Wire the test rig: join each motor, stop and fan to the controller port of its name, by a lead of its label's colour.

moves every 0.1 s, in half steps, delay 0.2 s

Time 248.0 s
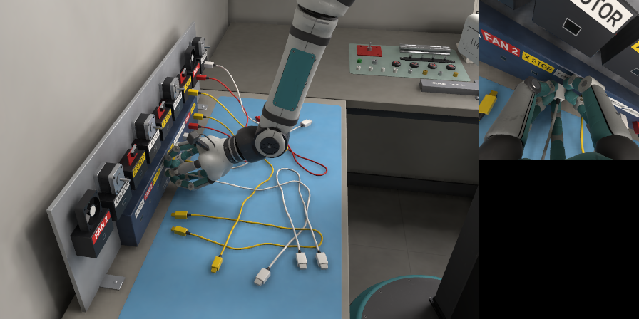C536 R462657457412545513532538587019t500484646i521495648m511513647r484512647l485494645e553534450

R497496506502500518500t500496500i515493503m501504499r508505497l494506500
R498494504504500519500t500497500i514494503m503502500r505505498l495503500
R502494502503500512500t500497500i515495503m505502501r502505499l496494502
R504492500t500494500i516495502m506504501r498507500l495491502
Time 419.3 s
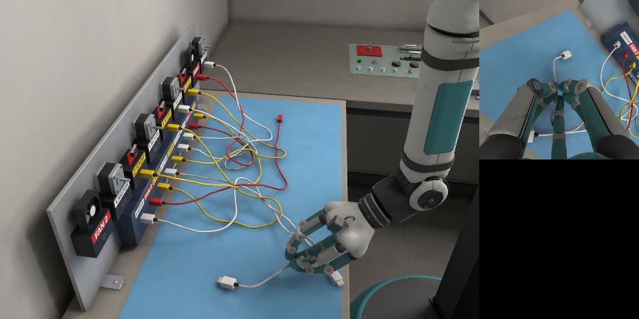C536 R527657391423563491509524597012t500486647i513495647m508511647r492511647l486495647e578515399

R487504494r500500499
R485504494500498498500
R481504494
R477504493
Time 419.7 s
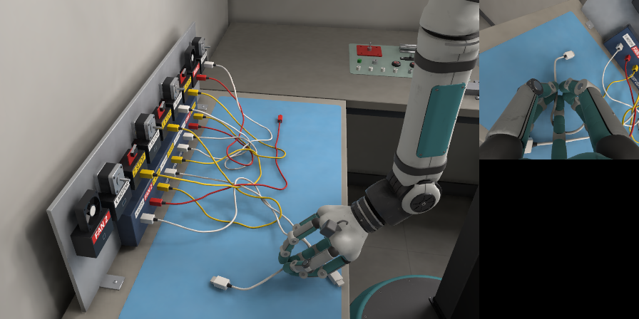C536 R524658390423563491508524597011t500486647i513495647m508511647r492511646l487495647e577516399

R475508493500500498500
R471508491
R471508491500500496500
R471508489
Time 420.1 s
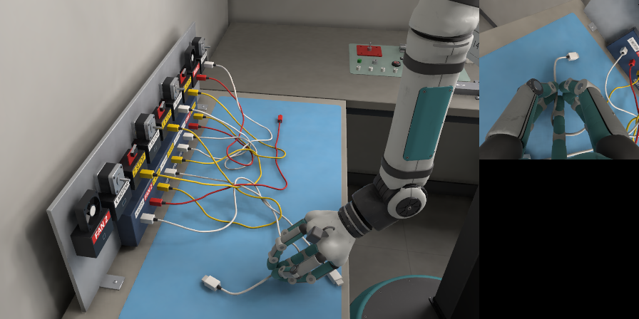C536 R518660388424564491508523597011t500486647i513495647m508511647r492511646l487495647e574518401

R469506490500500496500
R469506492501500494500
R468502494501502494500
R470500499499506494500
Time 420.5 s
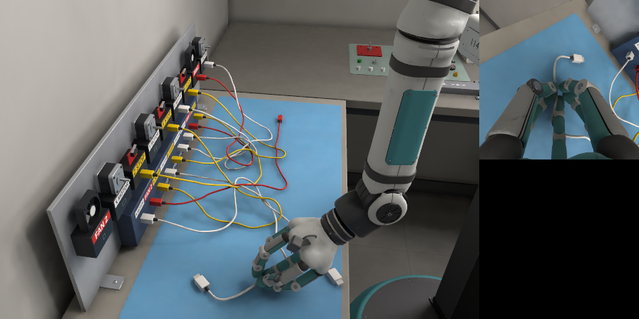C536 R511662385426567491509522597011t500486647i513495647m508511647r492511646l487495647e573520403

R468498502499512492500r499500501
R467498504501518490500
R471496503501518490500
R476494501499516492500
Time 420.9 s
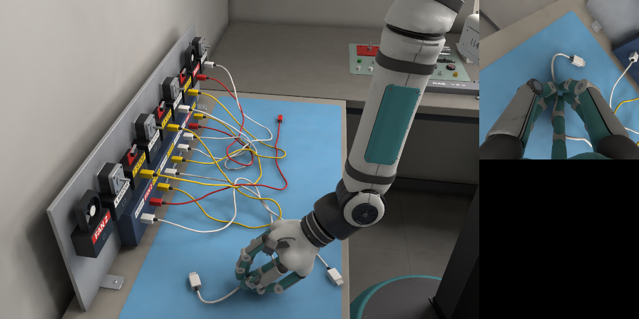C536 R504663385429571496516522596012t500486647i513495647m508511647r492512647l487495647e572520404

R480492502499512492500
R484492502501508494500r500500499
R486492502500506496500
R488494503498506496500
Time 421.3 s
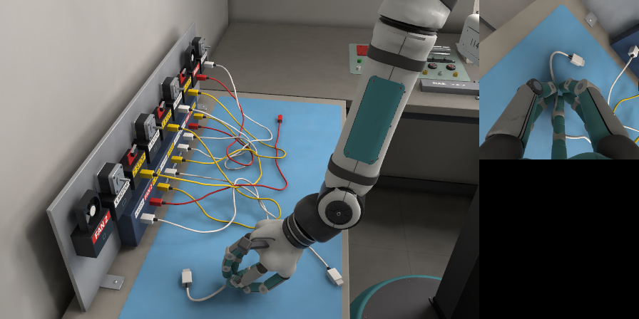C536 R499662385434575503528520594012t500486647i513495647m508511647r491512647l487495647e571520405

R492496501
R498496504500502500500r500499500
hold
hold
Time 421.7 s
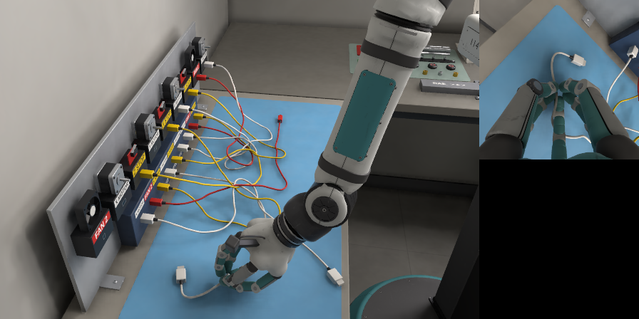C536 R497661386436577505532520593012t500486647i513495647m508511647r491512647l487495647e571520405

R500498502
hold
R502498502
hold
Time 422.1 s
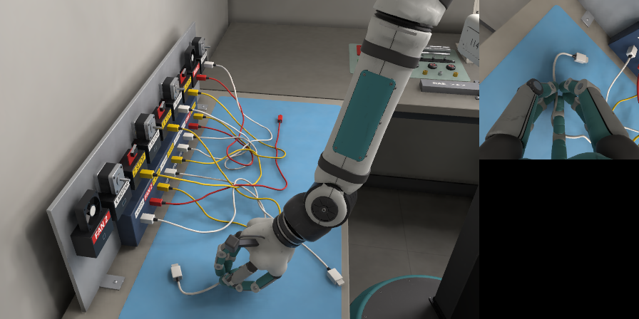C536 R496661386436577505532520593012t500486647i513495647m508511647r492512647l487495647e571520405

hold
hold
hold
hold
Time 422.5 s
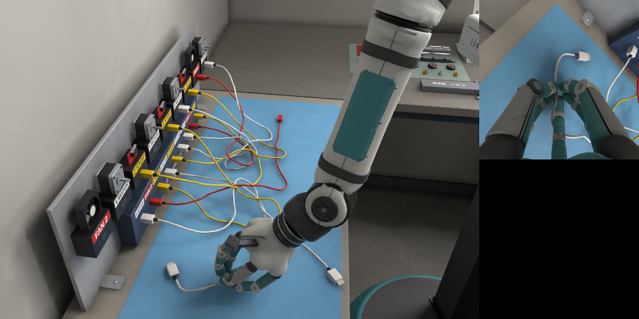C536 R496661386436577505532520593012t500486647i513495647m508511647r492511647l487495647e571520405

Rr501499500
hold
Rr501499499
Rt500503500i498501500m498498500r502497500l503501500
